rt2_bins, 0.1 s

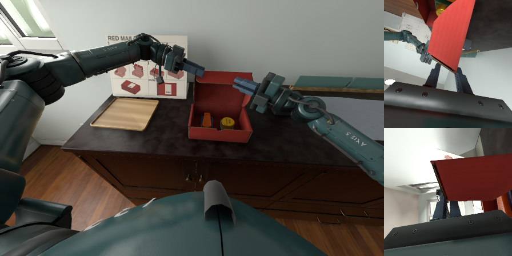R 540 -80 194, 52 85 7, 11 1 -99, 9. L 577 51 211, 0 -95 -32, 99 4 -11, 35. Base. Head 9 46. Camera 108 12 400, 69 10 -72, 15 -99 0

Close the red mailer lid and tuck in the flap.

0 128 128 129 128 128 128 221 127 128 128 129 127 128 179 128 128 128 128 128
